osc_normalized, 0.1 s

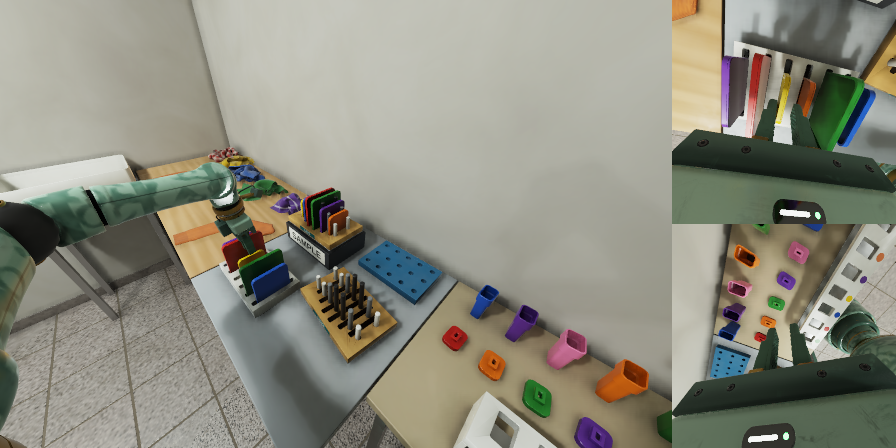R 450 -304 284, 0 -1 -100, -98 -21 0, 18. L 542 438 117, 11 -6 -99, -44 -90 0, 21. Base. Head 21 35. Camera 182 32 532, 76 30 -57, 36 -93 0

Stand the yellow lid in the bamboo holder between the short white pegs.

[0.000, 0.000, 0.000, 0.000, 0.000, 0.000, 0.68, -0.001, 0.000, -0.057, 0.000, 0.000, 0.000, 0.62, 0.000, 0.000, 0.000, 0.000, 0.000]
